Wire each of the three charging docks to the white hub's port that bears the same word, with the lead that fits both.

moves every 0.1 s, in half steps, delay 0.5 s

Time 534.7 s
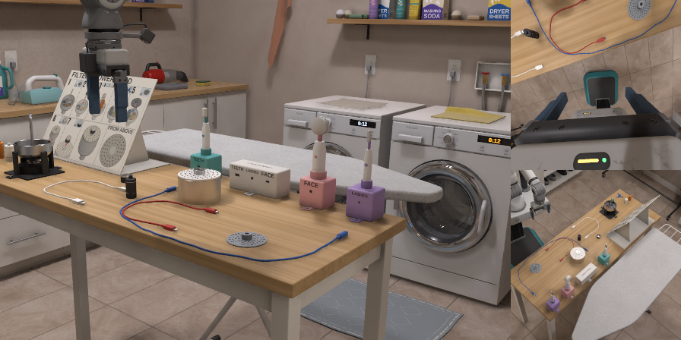C515 R431552526501600500563500423110e369464463

hold
B504500500
B513500500
B525500500
B534500500
B539500500
B539500499
B535500499
B526500499
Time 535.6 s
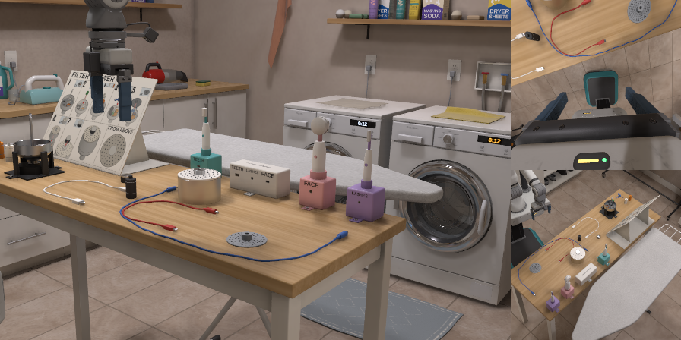C515 R435552529501600500563500423110e373464466

B513500499
hold
hold
hold
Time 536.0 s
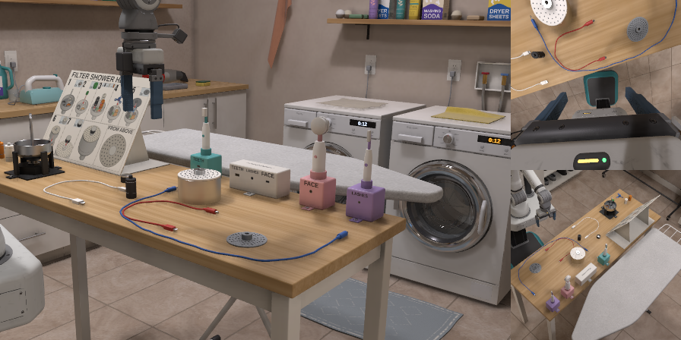C515 R448552540501600500563500423110e386464476

hold
hold
R499510516502498498460 B500500500
R498522539503496495460
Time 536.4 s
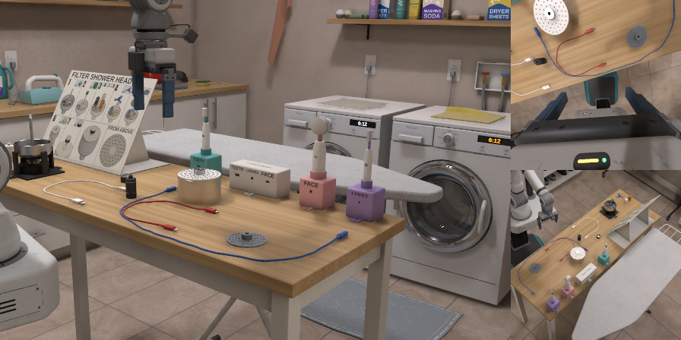C515 R451552541501600500563500423110e388464478

R498536563505494495460
R498542577507494493460
R497550587509492491460
R496552592509492491460
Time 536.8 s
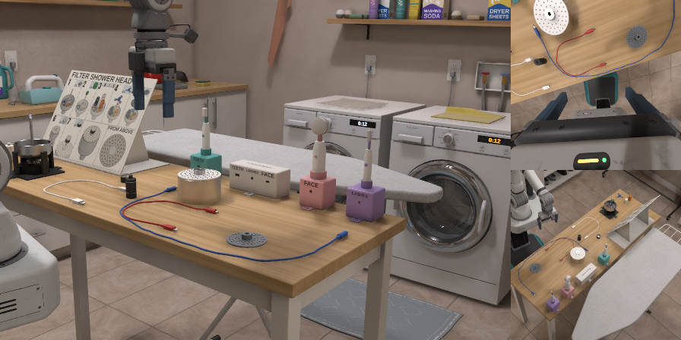C515 R451553543501600501564500423110e389464479

R496552594509492491460
R497552596511492490460
R497552596511492492464
R496552594511492492500
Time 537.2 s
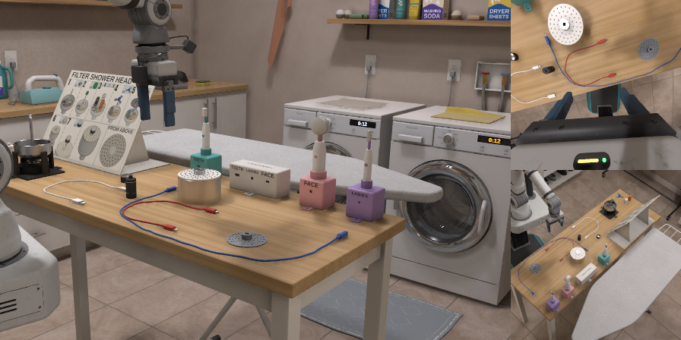C515 R450561556505600504567500425084e393465485

R496554594511490490500
R496556592511490490500
R495562586511492492500
R498568575511492492500
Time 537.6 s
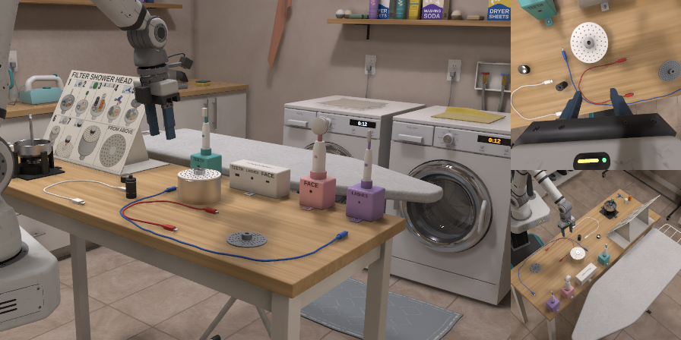C515 R450574579512599512572499430044e401469503

R499566561511492492500
R499560543509494495500
R498544527508496497500
R500530516
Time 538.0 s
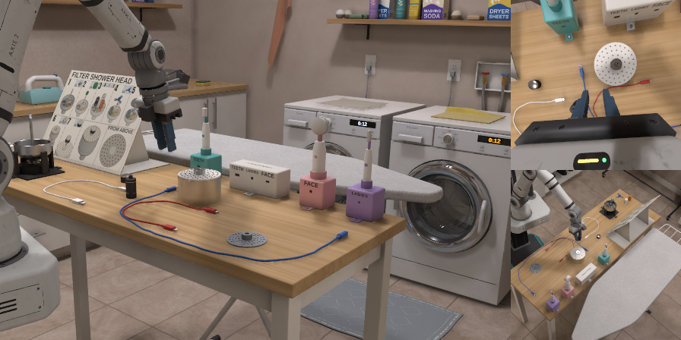C515 R449586598517597519576499435026e406476518

R501518508502498498500
R501510504502498498500
hold
hold
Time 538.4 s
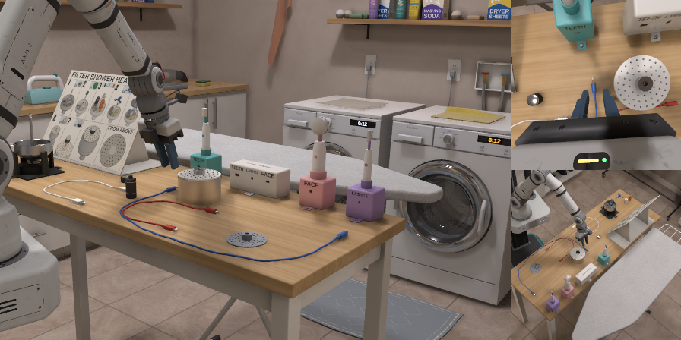C515 R448599608520594526579500438026e409482529

R500500500
hold
hold
hold
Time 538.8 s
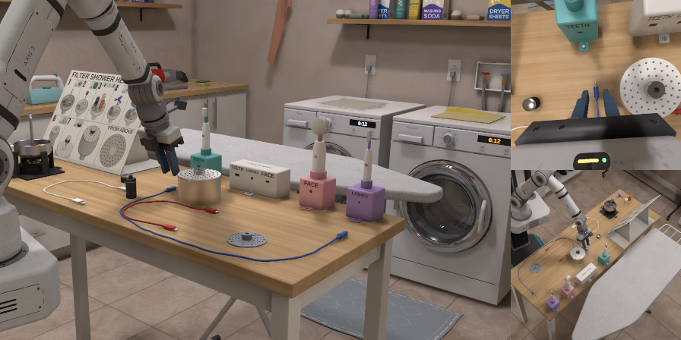C515 R449602610521594527579500439026e409484530

R500516500
R498532500502500500497
R498542500
R500538498
R500530498
R500520500
R500512500
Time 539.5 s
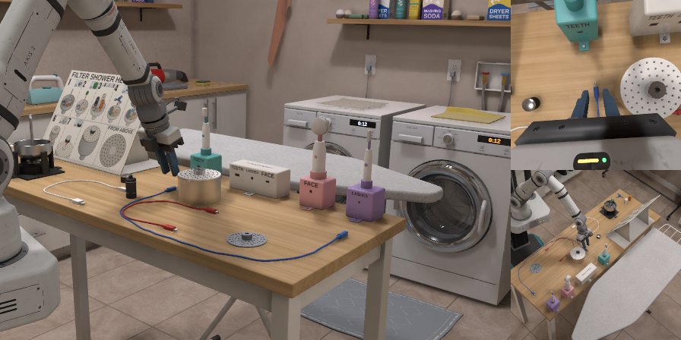C515 R448603610521594527579500439026e409484531

R500508498
hold
R500500500
R500498500500500500477
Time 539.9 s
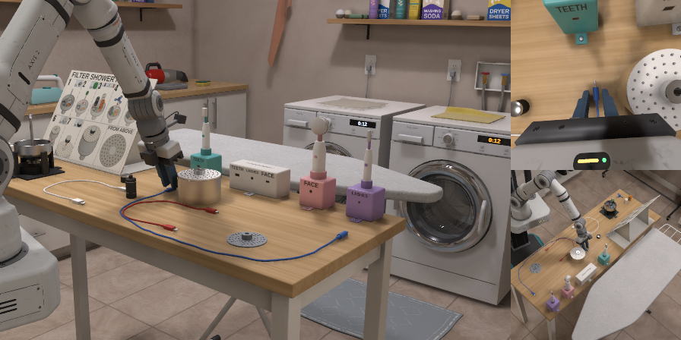C515 R448612610521594528579500439023e411488535

R500500500
hold
hold
hold
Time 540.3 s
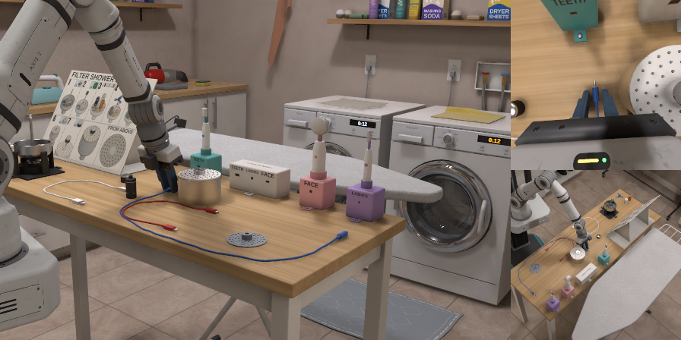C515 R448613610521594528579500439023e412489536

hold
hold
hold
R500476500
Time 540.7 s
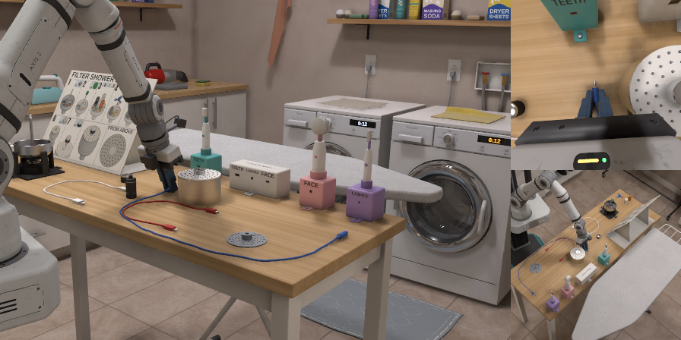C515 R448613610521594528579500439011e412489536

R504450497
R511424492
R519408489
R531400481
R544406473
R567436461
R585468450
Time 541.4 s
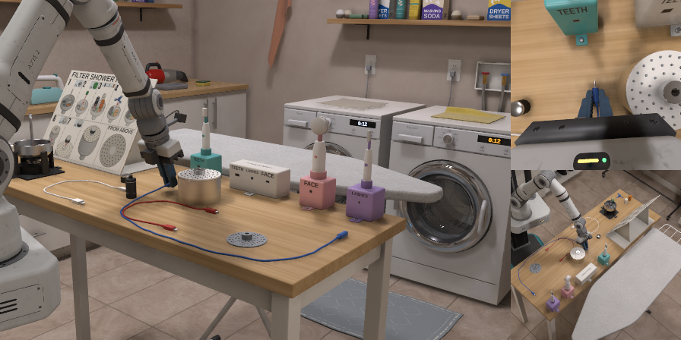C515 R449606609521594528579500439011e410484531

R595494447
R597508444
R597514444
R596514442
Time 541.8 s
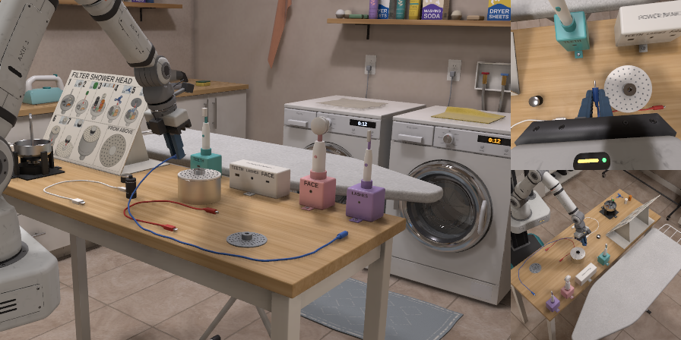C515 R457586604521594528579500439011e410477519

R596512442
R594512443
R594512443
R597514444
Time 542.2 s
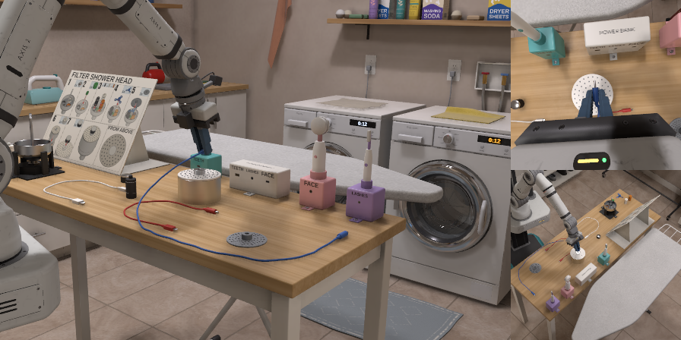C515 R475585594521594528579500439011e416477516

R597514444
R596514442
R596512442
R596512442
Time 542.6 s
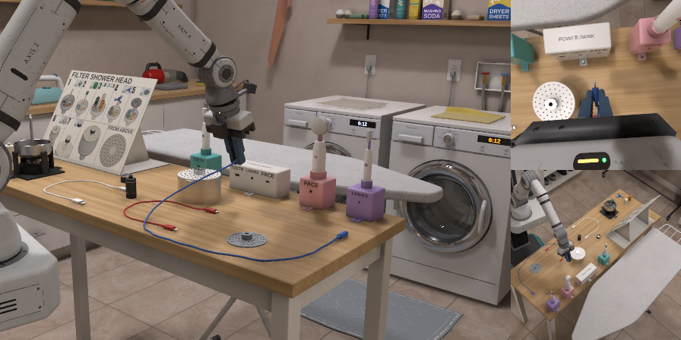C515 R498588580521594528579500439011e429481512

R597512444
R597512444
R595514447
R590520454
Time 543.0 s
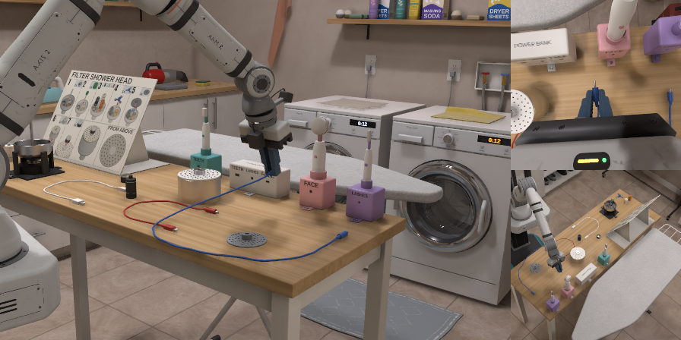C515 R519591567521594528579500439011e441488508

R573534474
R554546498
R532540513
R519526517
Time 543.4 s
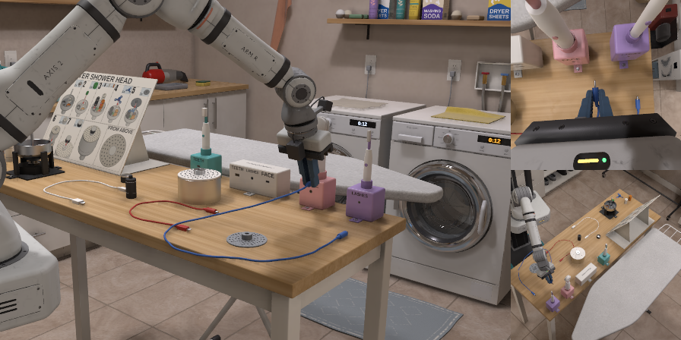C515 R540594554521594527579500439011e454497504

R510510515
R505504509500500500500
hold
hold
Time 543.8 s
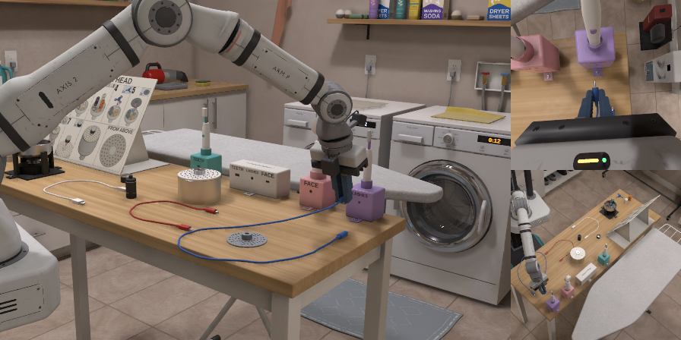C515 R554602550521594527579500439011e463508505

R500500500
hold
hold
hold
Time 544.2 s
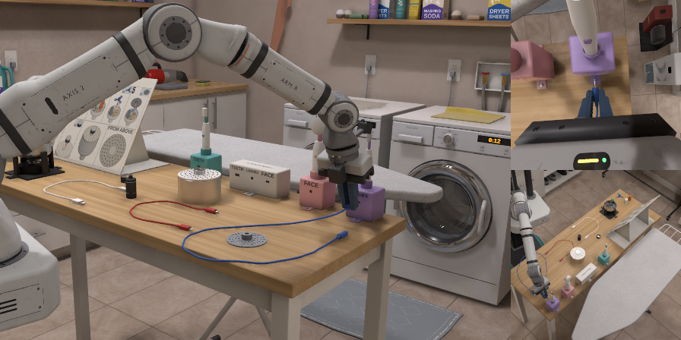C515 R557604553521594527579500439011e465511506

R505500505
R510500511
R510500513
R508500511
R508498511
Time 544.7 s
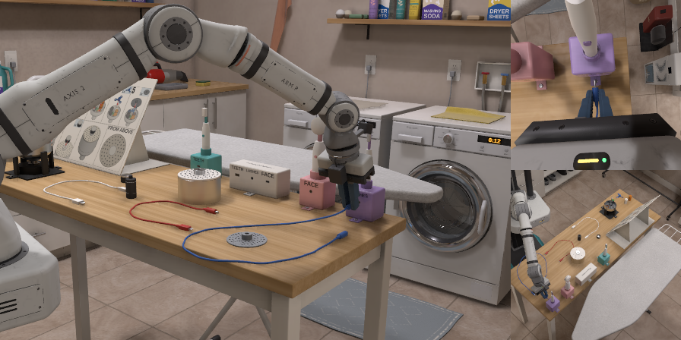C515 R557604553521594527579500439011e465511506

R510498513
R512500514
R513500516
R515500518
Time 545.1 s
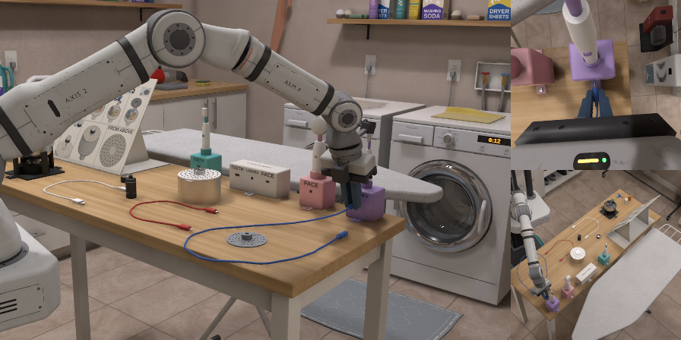C515 R559604555521594527579500439011e466514507

R517500520
R512500514
hold
hold
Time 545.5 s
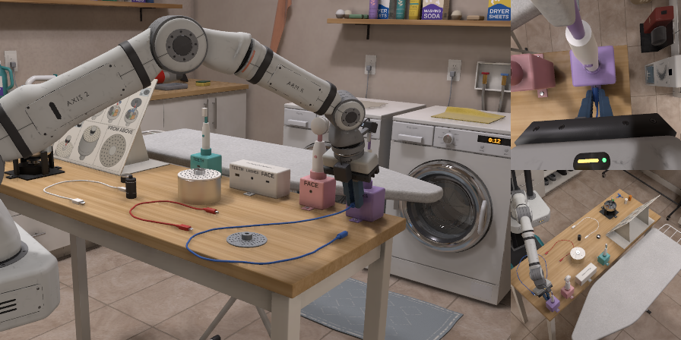C515 R560604557520594527579500439011e467517508

R510500511
R507500507
R502500502
R500500498
